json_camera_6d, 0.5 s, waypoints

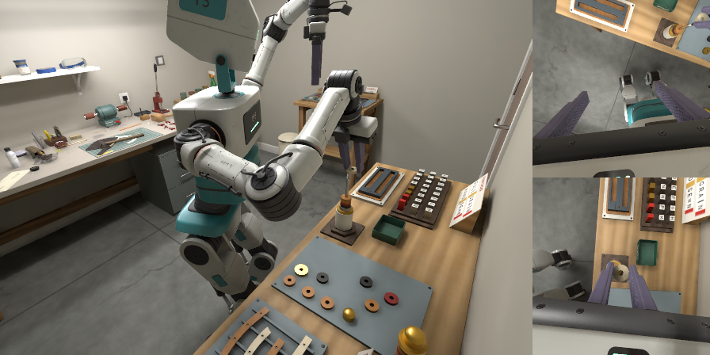R 250 -34 773, 30 67 68, 73 29 -62, 29. L 173 -345 930, 5 87 49, -22 49 -85, 128. Base. Camera 604, -5 -87 -49
{"right": {"position": [0.250, -0.034, 0.773], "rotation": [0.611, -0.685, 0.397, 0.731, 0.295, -0.616], "gripper": 0.029}, "left": {"position": [0.173, -0.345, 0.930], "rotation": [0.975, 0.060, -0.214, -0.216, 0.487, -0.846], "gripper": 0.128}, "base": [0.000, 0.000, 0.000]}

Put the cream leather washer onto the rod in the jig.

{"right": {"position": [0.247, -0.025, 0.795], "rotation": [0.611, -0.686, 0.394, 0.731, 0.300, -0.613], "gripper": 0.000}, "left": {"position": [0.174, -0.345, 0.930], "rotation": [0.975, 0.060, -0.214, -0.216, 0.487, -0.846], "gripper": 0.128}, "base": [0.000, 0.000, 0.000]}
